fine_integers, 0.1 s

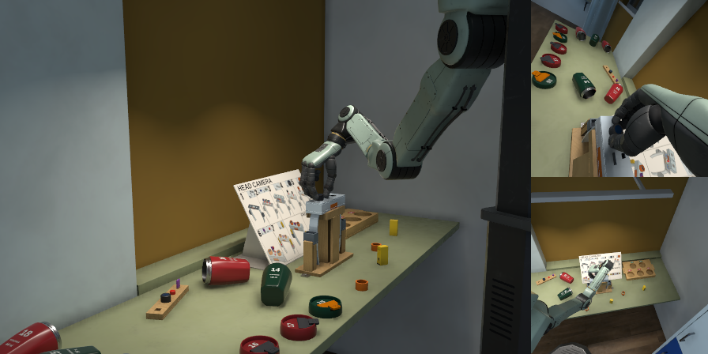R 684 -28 1024, 0 0 -100, 9 100 0, 21, tips 20 35 149, 31 74 151, 9 75 150, -13 48 79. Base. Camera -663 826 1327, 89 -44 -16, -44 -90 -1
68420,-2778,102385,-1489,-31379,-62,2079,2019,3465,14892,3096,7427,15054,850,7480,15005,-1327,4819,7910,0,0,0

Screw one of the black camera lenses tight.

68407,-2810,102420,-1524,-31379,-49,479,2019,4665,14592,3021,7097,14874,750,7080,14805,-1328,4819,7530,12,0,-1
